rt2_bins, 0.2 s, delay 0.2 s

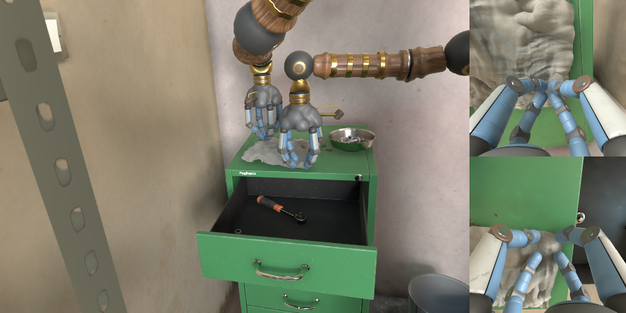R 637 78 868, 0 0 -100, -6 100 0, 41, tips 0 -31 178, 30 0 179, 0 29 179, -30 0 179. L 841 88 897, -1 0 -100, 12 99 0, 9, tips 0 14 177, 15 0 177, 0 -14 177, -14 0 177. Camera -195 620 1297, 86 -34 -38, -40 -91 -10

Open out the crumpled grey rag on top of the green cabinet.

0 128 128 128 128 128 128 228 128 132 126 122 128 125 128 123 125 133 128 125 128 127 118 128 128 128 237 128 128 128 128 128 128 128 128 128 128 128 128
